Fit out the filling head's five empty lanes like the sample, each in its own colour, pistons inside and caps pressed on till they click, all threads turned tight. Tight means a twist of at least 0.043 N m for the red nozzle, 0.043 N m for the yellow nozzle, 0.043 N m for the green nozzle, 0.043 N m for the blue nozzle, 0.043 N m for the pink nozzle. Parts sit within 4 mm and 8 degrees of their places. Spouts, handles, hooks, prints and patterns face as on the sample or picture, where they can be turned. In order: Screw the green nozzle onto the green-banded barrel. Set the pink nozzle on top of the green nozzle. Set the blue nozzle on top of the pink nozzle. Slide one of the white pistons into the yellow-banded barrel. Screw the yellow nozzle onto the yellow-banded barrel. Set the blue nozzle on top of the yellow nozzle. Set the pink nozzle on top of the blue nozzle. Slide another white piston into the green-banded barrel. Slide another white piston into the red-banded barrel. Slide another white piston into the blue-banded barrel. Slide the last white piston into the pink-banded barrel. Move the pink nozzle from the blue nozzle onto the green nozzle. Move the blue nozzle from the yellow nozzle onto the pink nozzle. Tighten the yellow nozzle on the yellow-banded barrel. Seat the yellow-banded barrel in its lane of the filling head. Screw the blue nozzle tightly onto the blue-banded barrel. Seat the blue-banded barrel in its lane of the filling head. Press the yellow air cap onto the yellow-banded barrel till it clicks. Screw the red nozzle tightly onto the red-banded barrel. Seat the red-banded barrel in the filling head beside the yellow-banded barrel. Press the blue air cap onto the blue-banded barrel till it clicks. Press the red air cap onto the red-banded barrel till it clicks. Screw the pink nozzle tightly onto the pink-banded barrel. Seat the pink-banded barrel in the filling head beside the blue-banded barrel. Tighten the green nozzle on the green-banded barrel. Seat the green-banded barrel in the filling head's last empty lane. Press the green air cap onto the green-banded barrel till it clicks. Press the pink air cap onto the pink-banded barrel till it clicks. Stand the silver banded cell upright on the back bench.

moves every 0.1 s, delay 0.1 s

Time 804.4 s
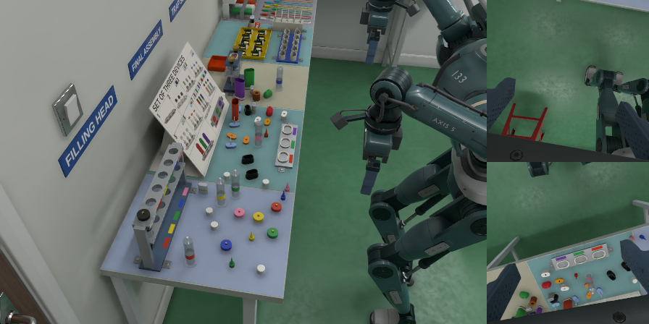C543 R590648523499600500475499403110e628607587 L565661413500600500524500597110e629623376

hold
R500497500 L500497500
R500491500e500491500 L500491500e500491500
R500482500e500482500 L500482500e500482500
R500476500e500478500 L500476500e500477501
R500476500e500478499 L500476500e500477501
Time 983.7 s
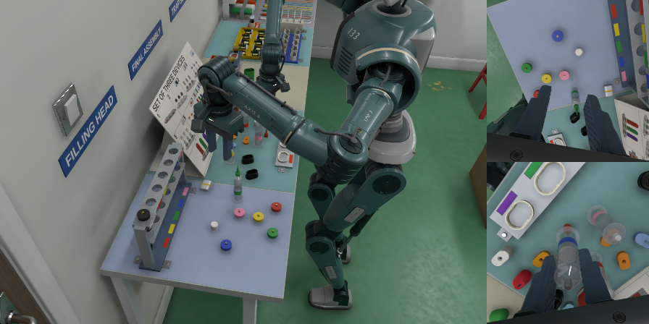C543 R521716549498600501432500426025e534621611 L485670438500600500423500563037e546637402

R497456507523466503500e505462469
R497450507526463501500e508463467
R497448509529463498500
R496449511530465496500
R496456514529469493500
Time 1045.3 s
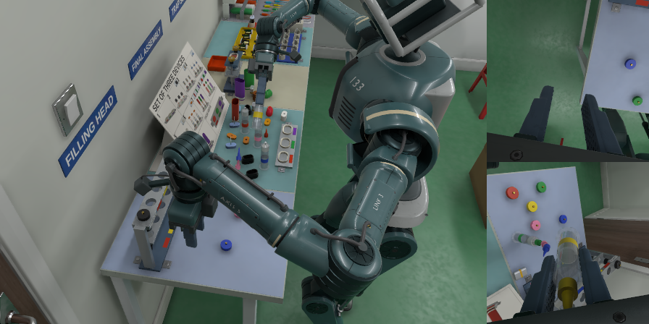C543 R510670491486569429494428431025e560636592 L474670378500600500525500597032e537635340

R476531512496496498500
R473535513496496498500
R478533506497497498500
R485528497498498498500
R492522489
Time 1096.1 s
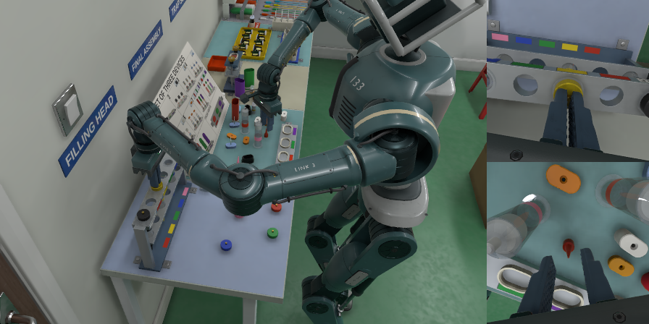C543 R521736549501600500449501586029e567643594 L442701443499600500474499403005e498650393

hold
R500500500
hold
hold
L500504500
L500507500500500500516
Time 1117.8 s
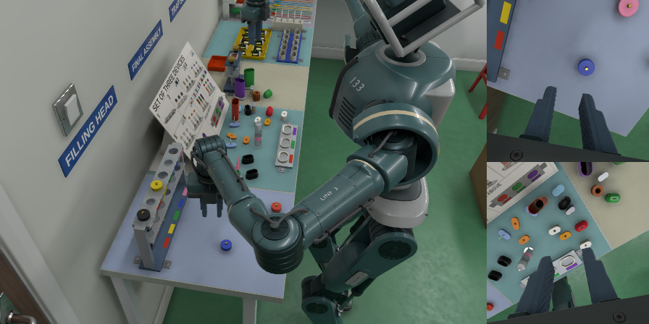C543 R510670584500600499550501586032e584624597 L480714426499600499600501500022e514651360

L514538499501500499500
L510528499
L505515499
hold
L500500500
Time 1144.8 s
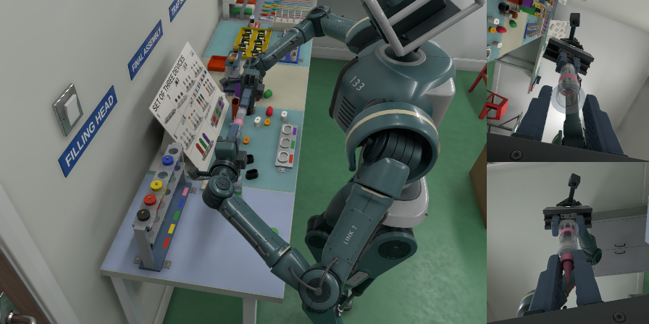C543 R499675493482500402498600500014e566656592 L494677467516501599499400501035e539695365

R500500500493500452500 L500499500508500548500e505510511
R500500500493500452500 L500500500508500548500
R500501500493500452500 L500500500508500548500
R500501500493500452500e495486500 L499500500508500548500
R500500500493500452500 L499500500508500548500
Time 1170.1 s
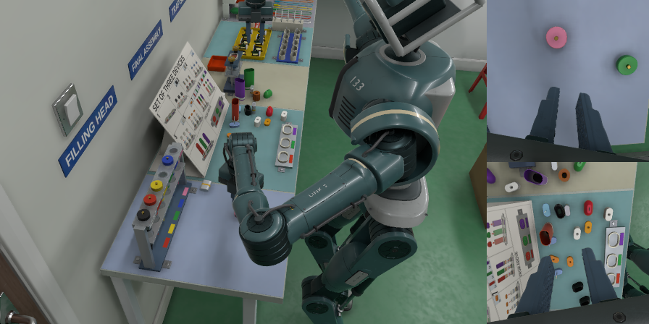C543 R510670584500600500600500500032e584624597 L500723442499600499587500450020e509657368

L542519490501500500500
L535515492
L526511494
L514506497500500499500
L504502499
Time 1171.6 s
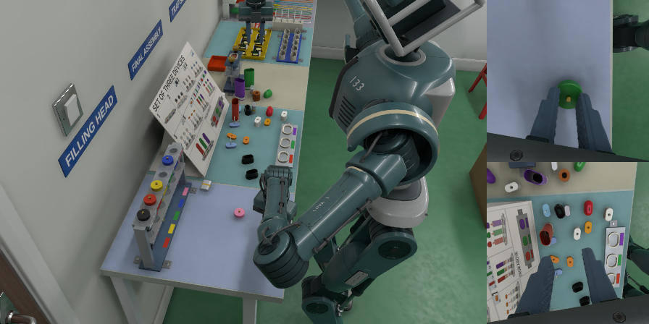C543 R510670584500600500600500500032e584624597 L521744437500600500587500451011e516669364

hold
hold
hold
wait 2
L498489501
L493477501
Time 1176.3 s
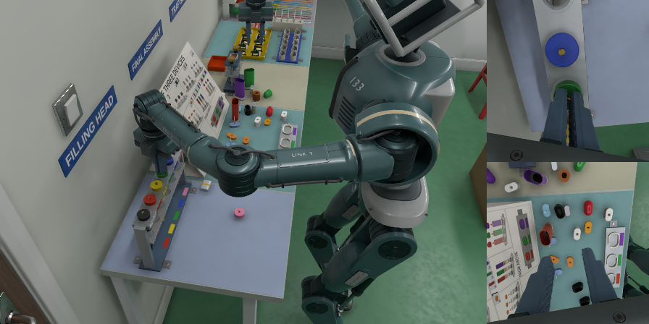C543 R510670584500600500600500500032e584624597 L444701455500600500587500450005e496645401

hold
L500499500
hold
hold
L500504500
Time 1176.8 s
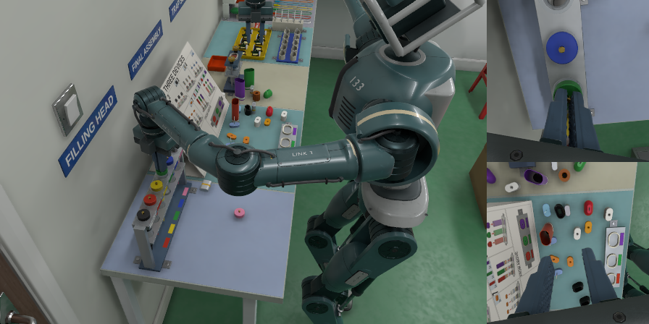C543 R510670584500600500600500500032e584624597 L444698455500600500587500450005e496644400

L500508500500500499515
L500507500
hold
hold
hold
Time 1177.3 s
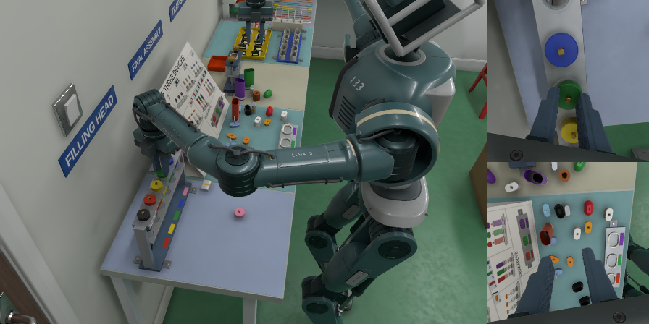C543 R510670584500600500600500500032e584624597 L444701455501600500587500450020e496645401

hold
L505490500
L512482500
L526488500
L540499500e505499473
L548505499
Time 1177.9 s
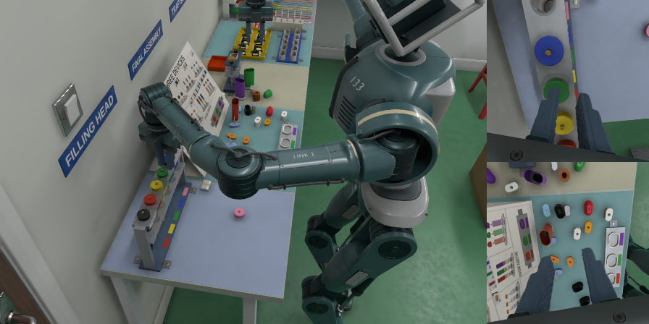C543 R510670584500600500600500500032e584624597 L450696455500600500587500450020e497644396

L549507499
L548512500
L546516501
L542523500
L539529500
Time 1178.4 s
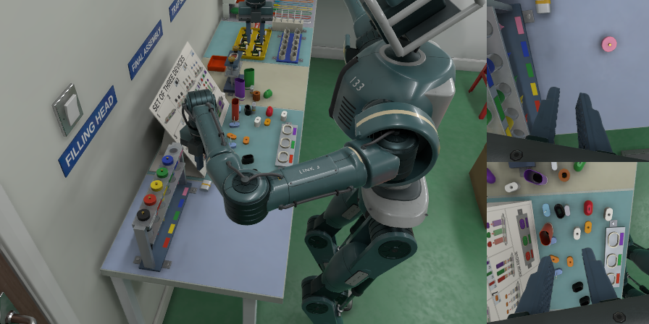C543 R510670584500600500600500500032e584624597 L476700455500600500587500450020e500647383

L533536501500500500500
L526540501e504517498
L520543500
L516543500
L512536501
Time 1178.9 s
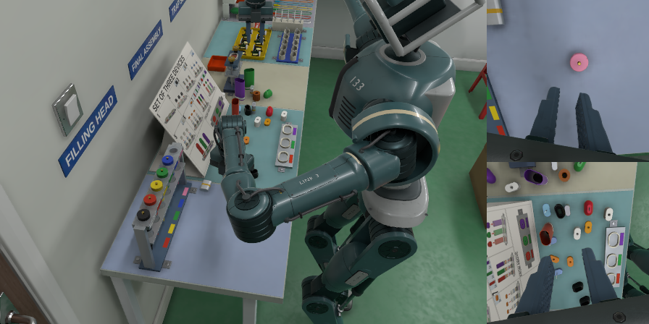C543 R510670584500600500600500500032e584624597 L492720455500600500587500450020e503657381

L508526501
L504514500
hold
hold
hold
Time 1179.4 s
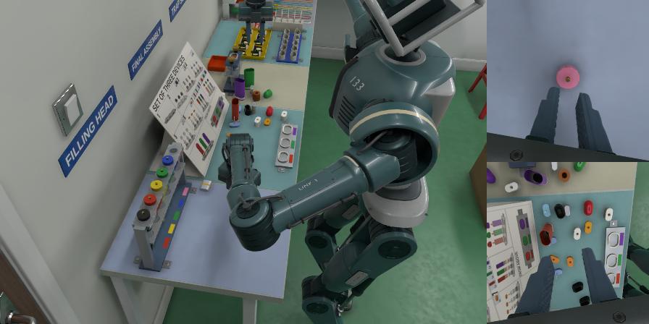C543 R510670584500600500600500500032e584624597 L497732455500600500587500450020e504663381

L500509502
L500518503500499500500
L501520502
L500518501
L500516501
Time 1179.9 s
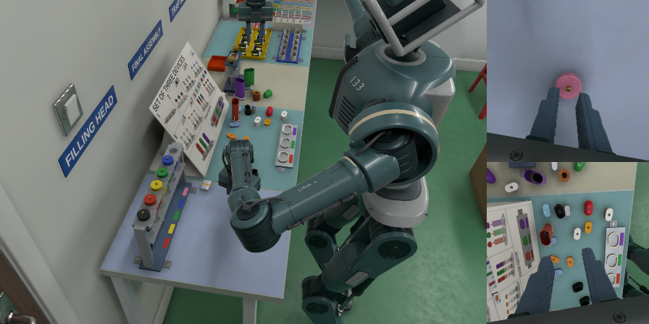C543 R510670584500600500600500500032e584624597 L497740455500600500587500451020e505667383

L500514501500500500480
L500508500
L500502500
hold
L500500500
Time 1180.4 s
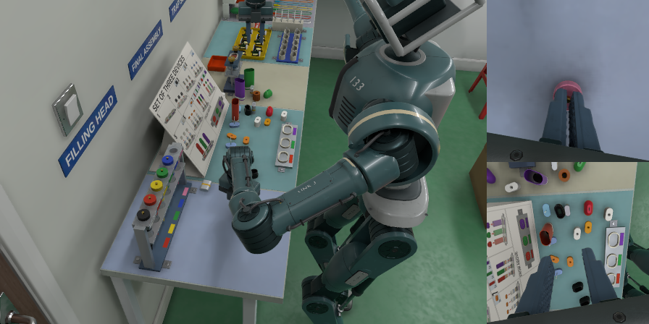C543 R510670584500600500600500500032e584624597 L497744456500600500587500451005e506669384

hold
hold
hold
L498488501
L494475503
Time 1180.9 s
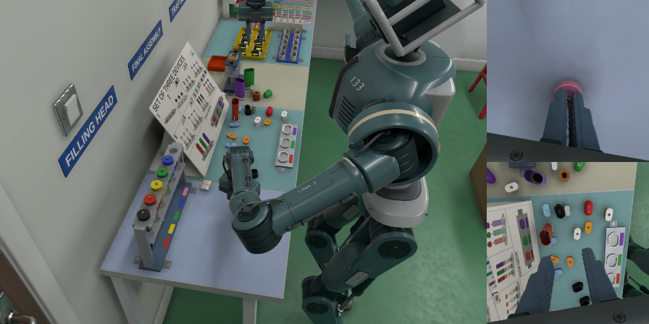C543 R510670584500600500600500500032e584624597 L497742456500600500587500451005e505668383

L485468507e491481505
L476467512
L469465515
L467465516
L467465516
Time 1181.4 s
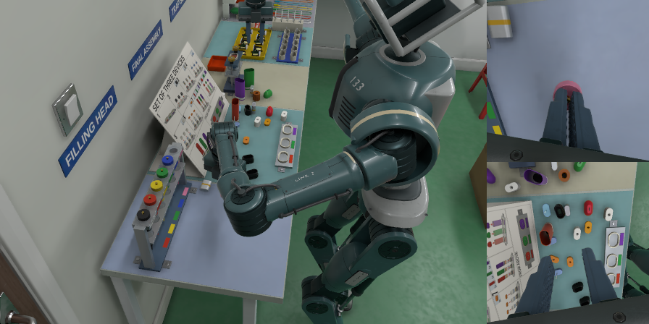C543 R510670584500600500600500500032e584624597 L485726462500600500587500451005e501660388

L467466516
L467466516
L467466516
L467466516
L467466516
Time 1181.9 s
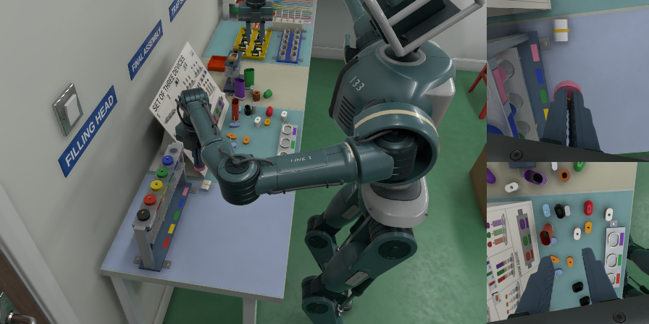C543 R510670584500600501600500500032e584624597 L465705471501600500587499451005e496649403

L467465516
L468467516
L473473513
L480480509
L489489505
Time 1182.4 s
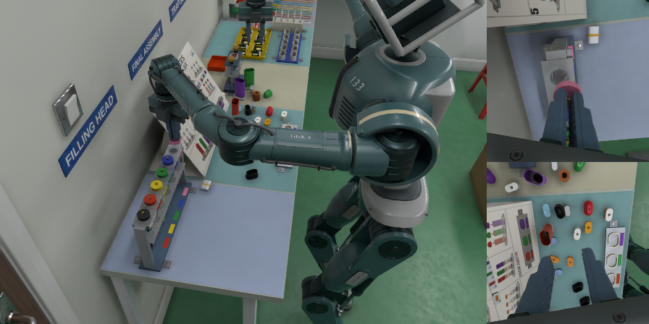C543 R510670584500600501600500500032e584624597 L450690479501600500587499451005e496641419

hold
hold
hold
hold
L500511500500501500500
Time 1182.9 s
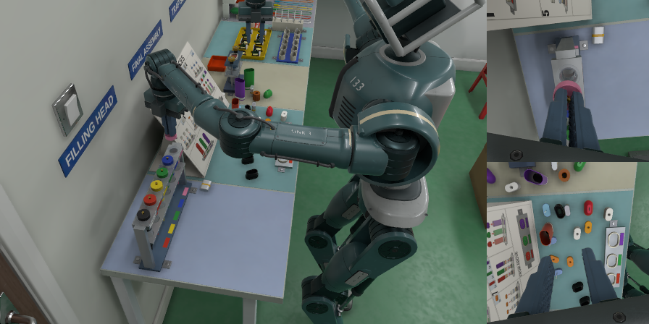C543 R510670584500600500600500500032e584624597 L448688479500600500587500451005e497639422

L500521501e500507498
L500523501
L500519501
L500517500
L500515500
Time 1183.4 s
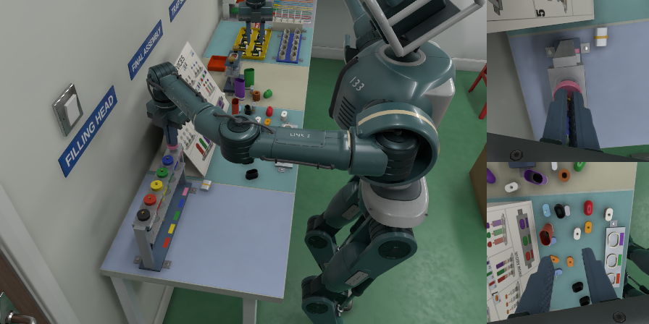C543 R510670584500600500600500500032e584624597 L449698480500600500587500450005e497643422

L499513500
L500513500
L500518500
L500522500
L499522500
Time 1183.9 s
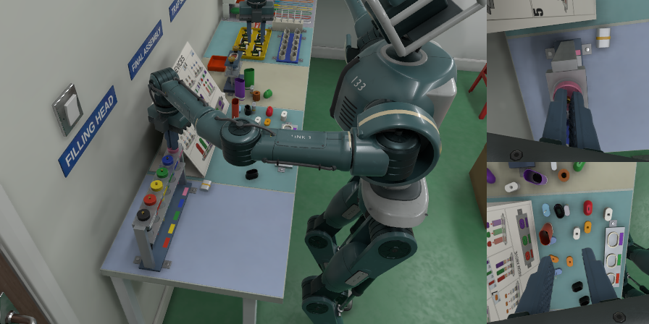C543 R511670584499600501600501500032e584624597 L449701480499600500587501450005e497645423

L499521500
L499514500
L500505500
L500497500
L500491500
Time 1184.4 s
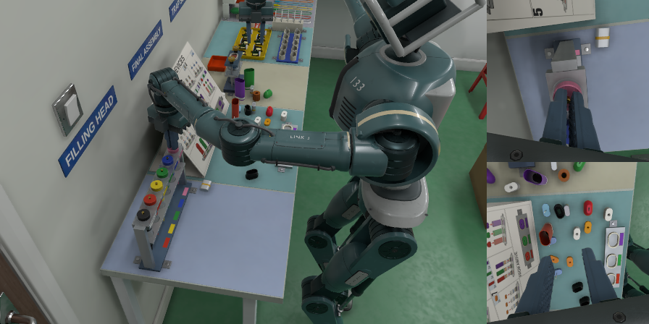C543 R510670584500600500600500500032e584624597 L449701480500600500587500450005e497645422

L500490500500500501500
hold
hold
hold
L500504500
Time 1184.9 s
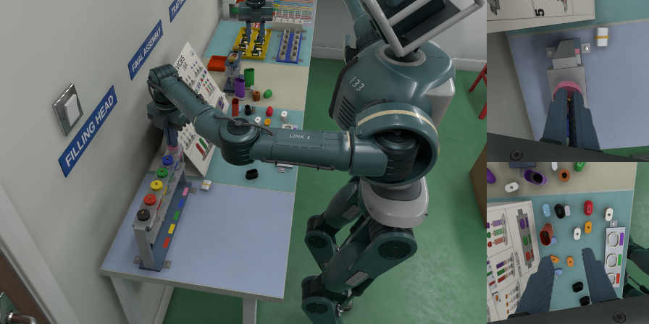C543 R510670584500600500600500500032e584624597 L449698480500600500587500450005e497644422

L500508500500500500515
hold
L500502501
hold
hold
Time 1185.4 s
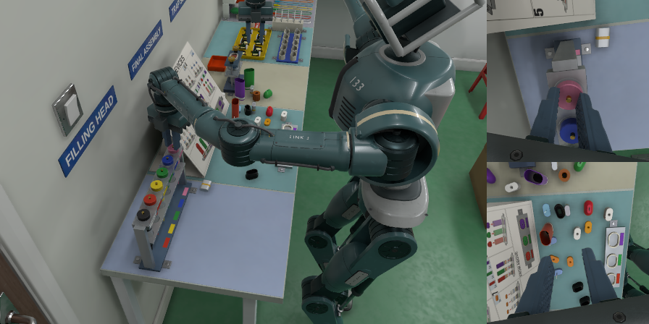C543 R510670584500600500600500500032e584624597 L449701480500600500587500450020e497645422

hold
L503488500500499500500
L509476502499497499500
L523474507498491498500e499485496
L537477512497485497500
L544478512496482496500
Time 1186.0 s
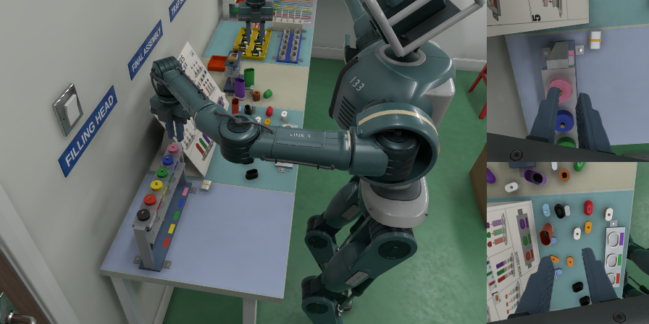C543 R510670584500600500600500500032e584624597 L454693481501600499590498456020e497641421

L545479513496481495500
L545480513496479496500e501491504
L544481512494475497519e502483506
L536487506492468500500e503477504
L526494501490460503500e503479505
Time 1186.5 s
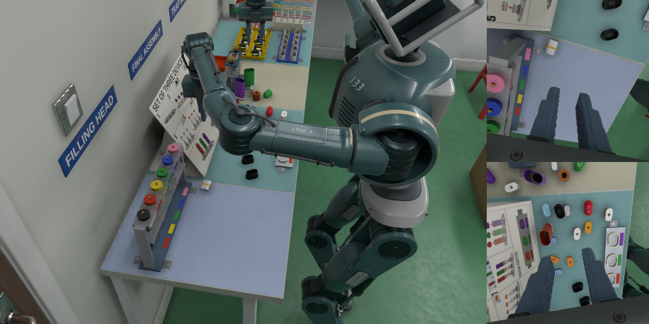C543 R510670584500600500600500500032e584624597 L478681488509599492599490495020e497635422

L509503494490455507500e502487502
L496510488490453511500e501493498
L490514485491453513500
L488513485492454514500
L487513485493454516500
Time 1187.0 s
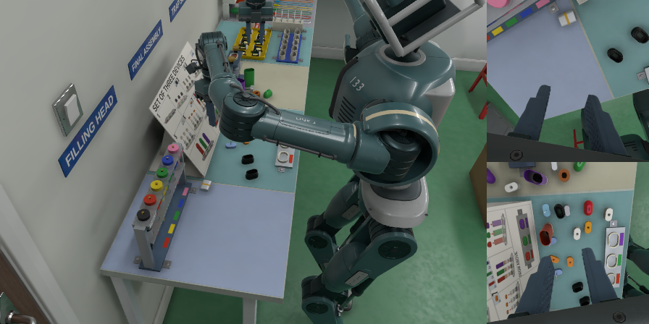C543 R510670584500600500600500500032e584624597 L482683485505598480571510570039e498628422

L487514485493454517500e500499498
L488515485494454518500e500499499
L488514486495455520500e500501499
L488514486496456521500e500501499
L488513485498455522500e499502499
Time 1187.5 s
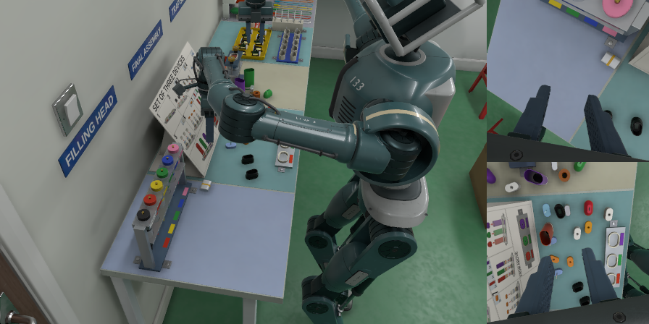C543 R510670584500600500600500500032e584624597 L474691475495594467477531592039e498629422

L488513485499456523500e499503499
L488513486499458523500e500503500
L489512487500461522500e500503500
L490510489500467520500
L493507492500476515500
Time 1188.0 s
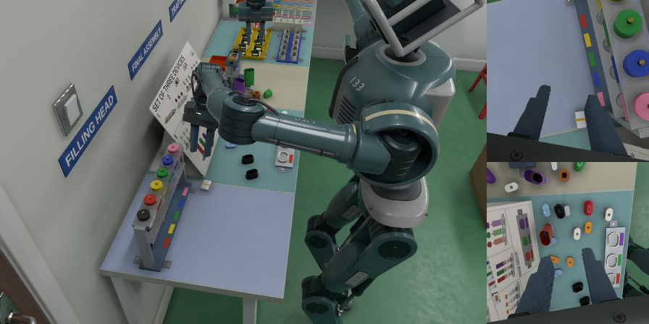C543 R510670584500600500600500500032e584624597 L468698468486589457411507544039e498631422

L496505495501484510500
L498503497501492505500
hold
hold
hold
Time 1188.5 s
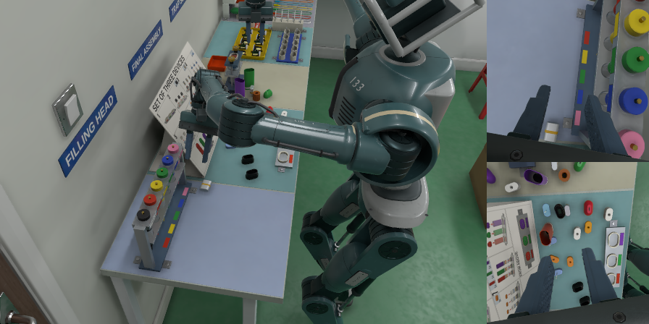C543 R510670584500600500600500500032e584624597 L466700466484588455403495525039e497632421

B500498500
B500492500
B500485500
B500478500
B500472500
B500469500
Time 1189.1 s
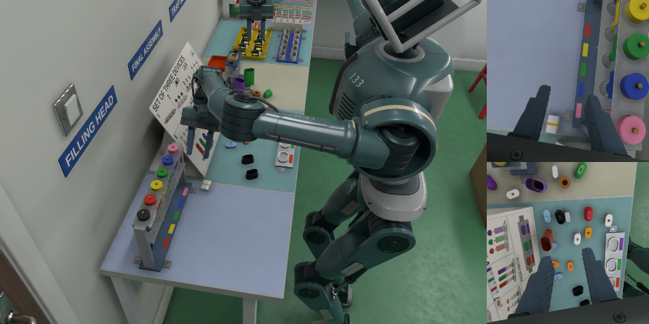C543 R511670590500600501600500500032e585624602 L467700471484588455403495525039e498632427

B500470500
B500472500
B500476500
B500482500
B500490500
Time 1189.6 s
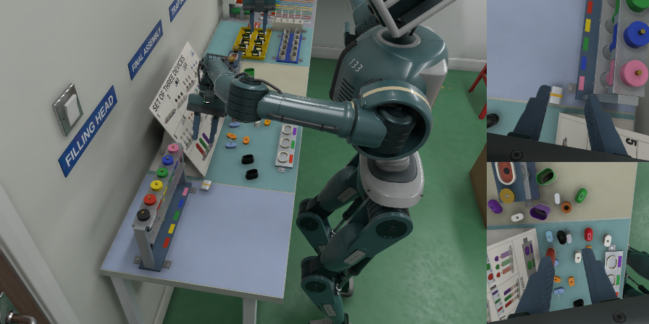C543 R514670606500600500600500500032e588624618 L470700487484588454403495525039e501632443

hold
hold
hold
hold
hold
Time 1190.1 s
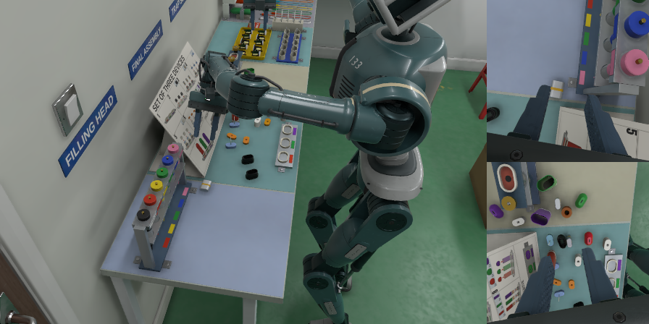C543 R514670608500600500600500500032e588624621 L471700489484588455403495525039e502632445

L500513500
L500527499
L499539499
L499545499500499500500
L500548499e502525508
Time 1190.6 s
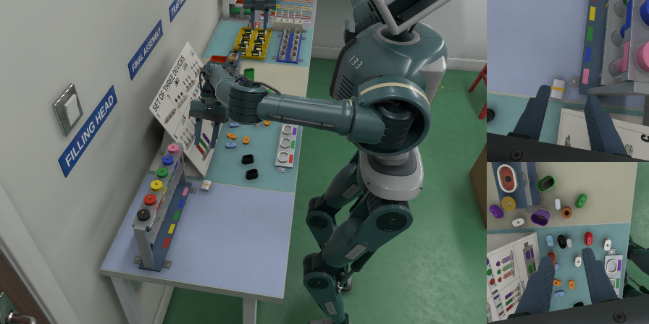C543 R514670608500600500600500500032e588624621 L470711489484588454403495525039e501638446

L500546499
L500537500500500501500
L500527500
L499515500
hold
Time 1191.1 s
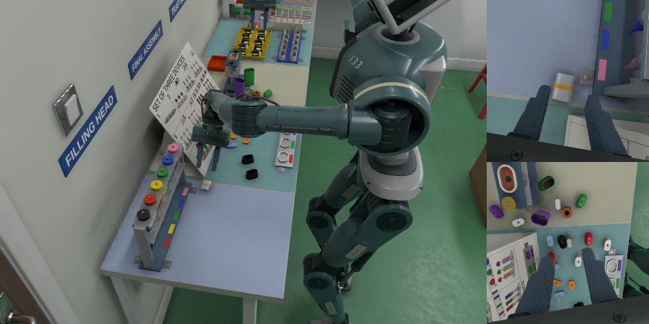C543 R514670608500600500600500500032e588624621 L471734489484587454403495524039e503652451

L500500500
hold
L500501500
L500510498
L500520496
L499521495
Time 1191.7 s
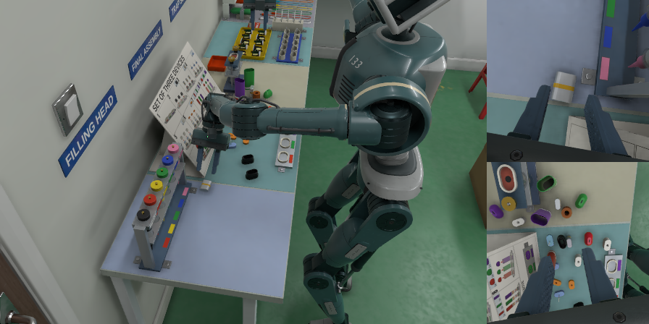C543 R514670608500600500600500500032e588624621 L471736488484587454403495524039e503653451

L499518496
L499516497
L499514497500500500483
L499508498
hold
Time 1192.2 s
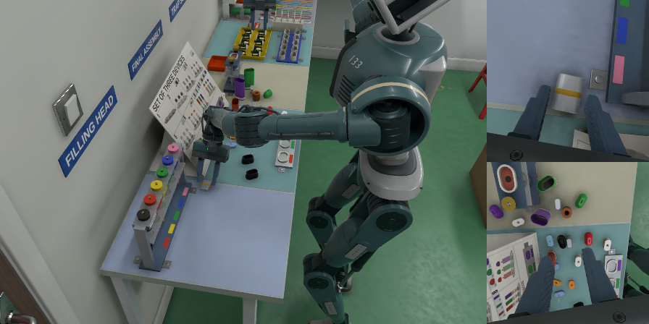C543 R514670608500600500600500500032e588624621 L470746486484587454403495524036e505659452

hold
hold
L500500500501500500493
hold
L500500500500500500500
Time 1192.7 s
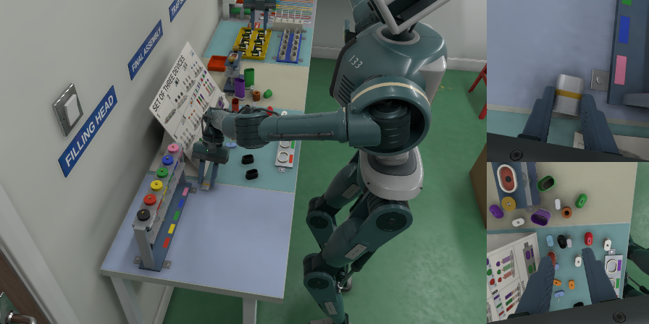C543 R514670608500600500600500500032e588624621 L470746486484588454403495524028e505660451

hold
hold
L500496500e498494502
L500491499501500500500
L503488497508500499500
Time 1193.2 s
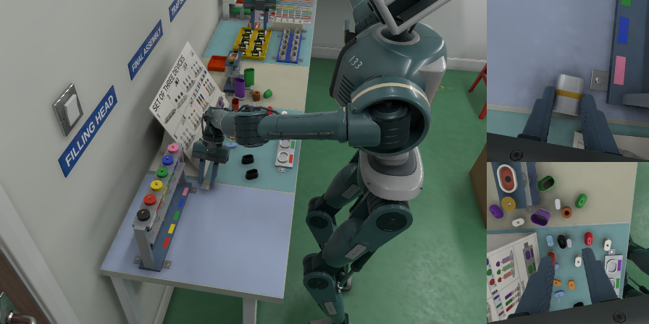C543 R514670608500600500600500500032e588624621 L470745486484587454403495525028e504659452

L506488493517499497500
L507490492524498495500
L508492493528498494500
L507494495531498494500e506500435
L505496496533498494500e514505435
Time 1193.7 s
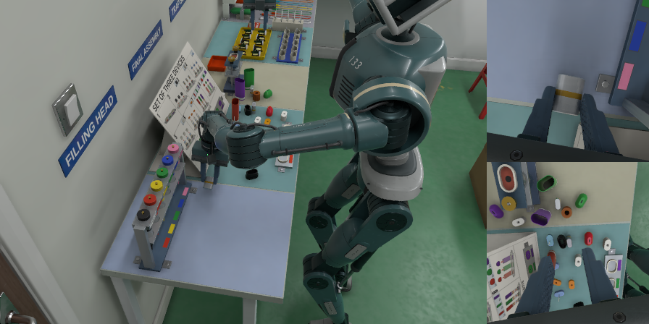C543 R514670608500600500600500500032e588624621 L473740483491599492402493519028e501652427

L503497496535498493500e520514440
L502498496536498493500e526521445
L500499497536498493500e529527455
L499499497535498494500
L496501496532498495500
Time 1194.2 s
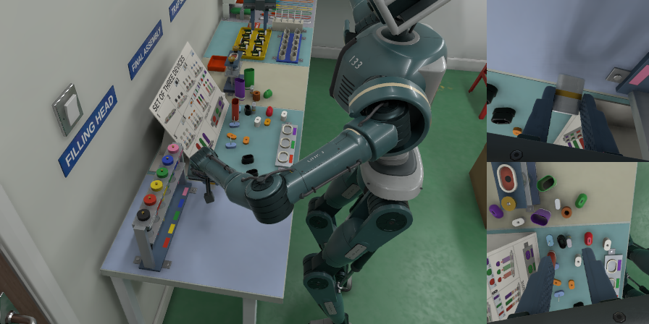C543 R514670608500600500600500500032e588624621 L474738480503584554401496511028e512661396

L495502496530498495500
L494503496526498496500
L494502497521499497500
L497501499513500499500
hold
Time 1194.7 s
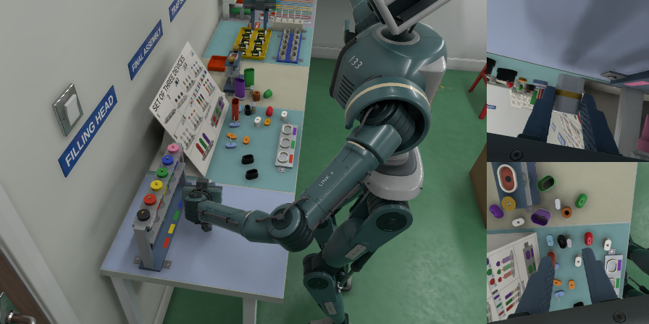C543 R514670608500600500600500500032e588624621 L471740478505549587400501506028e524679391

L500500501500500500500
L500500500
hold
L500504500
L500507500
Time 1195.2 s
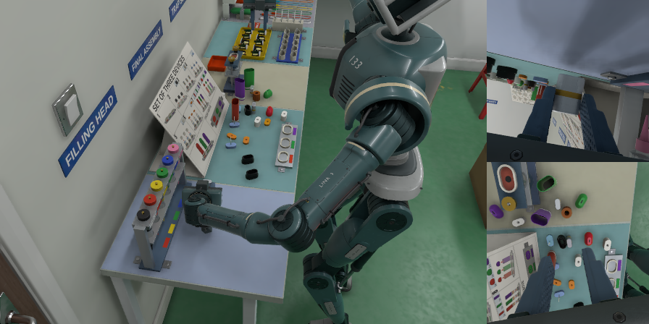C543 R514670608500600500600500500032e588624621 L472741478505548587400500506028e525681392

L500507500
L500505500
L500503501
L500501501500500500515
L500500500
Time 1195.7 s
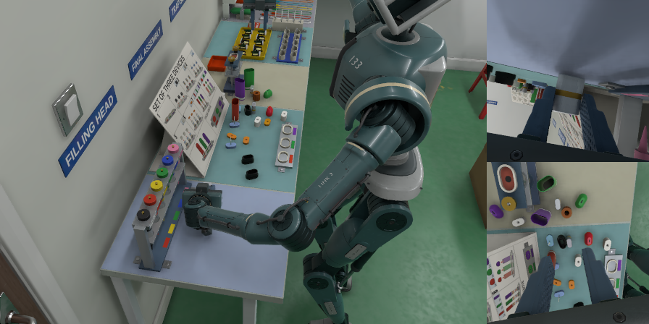C543 R514670608500600500600500500032e588624621 L472743478505548587400500506028e525682393

hold
hold
hold
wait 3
L500493491
L500486482
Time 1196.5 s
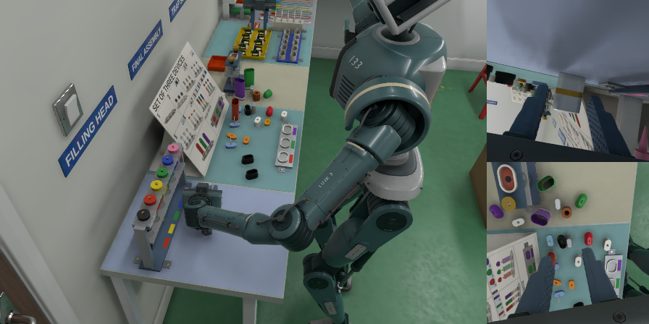C543 R514670608500600500600500500032e588624621 L472743477505548587400500506043e525682393

L503481479498500500500
L508478481496500500500
L518473484491500500500e508469471
L529468487487500500500e510459467
L534464488485500501500
